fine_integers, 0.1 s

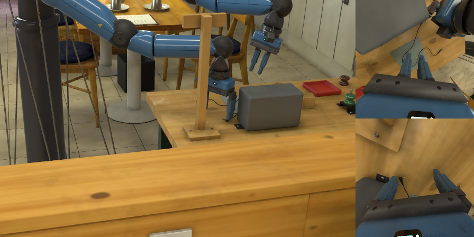R 635 66 876, 0 0 -100, -99 10 0, 94. L 706 195 1006, -20 -19 -96, -95 -19 24, 20. Camera 1418 -1451 1648, -47 77 -43, 84 54 4
63494,6616,87648,21058,-23294,-50,9400,70563,19544,100611,22348,-17957,-566,1982

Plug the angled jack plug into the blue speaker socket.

63630,6624,86804,21058,-23291,-115,9400,70579,19547,100593,22343,-17959,-566,1982
